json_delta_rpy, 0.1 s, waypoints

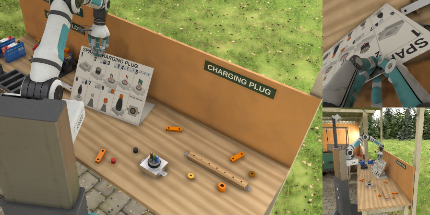R 645 -33 260, -23 8 -97, 92 -30 -25, 13, tips 0 -11 147, 9 -3 149, 8 14 147, -8 14 147, -9 -3 149. Base. Camera -841 -476 1207, 76 5 -65, 11 -99 5

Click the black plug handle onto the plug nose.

{"arm": {"position": {"x": -10.6, "y": -4.2, "z": -1.0}, "grip": 0.00, "thumb": {"thumb_x": 0.0, "thumb_y": 5.4, "thumb_z": -2.9}, "index": {"index_x": -8.5, "index_y": 2.6, "index_z": -4.8}, "middle": {"middle_x": -2.5, "middle_y": -5.8, "middle_z": -2.9}, "ring": {"ring_x": 2.7, "ring_y": -6.3, "ring_z": -3.0}, "little": {"little_x": 8.0, "little_y": 3.9, "little_z": -4.6}}, "base": {"forward": -0.4, "left": -0.2, "turn_left": 0.0}}
